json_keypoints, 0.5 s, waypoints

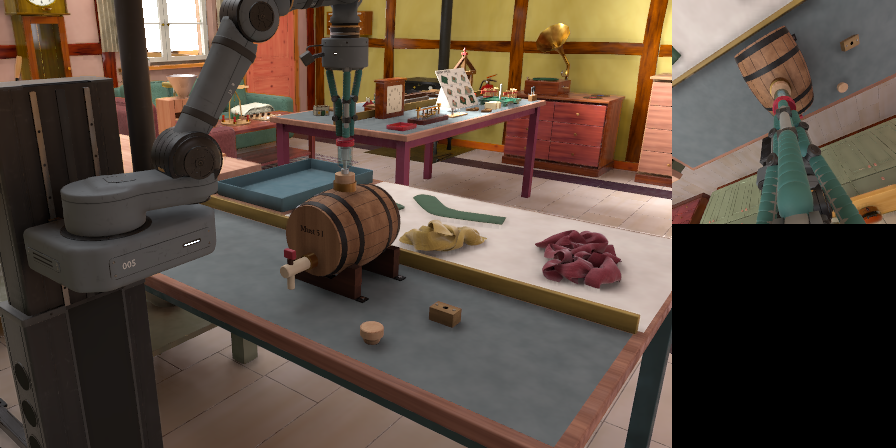R 198 516 1156, 1 0 -100, 97 24 1, 14. Base. Camera 993 -514 1382, -59 74 -32, 78 62 0
{"arm": {"points": [196.8, 515.4, 1275.6, 181.4, 511.8, 1155.4, 214.3, 519.9, 1155.7]}, "base": [0.0, 0.0, 0.000]}

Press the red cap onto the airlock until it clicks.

{"arm": {"points": [196.8, 515.5, 1262.7, 181.3, 511.8, 1142.6, 214.2, 519.9, 1142.9]}, "base": [-0.1, 0.0, 0.000]}
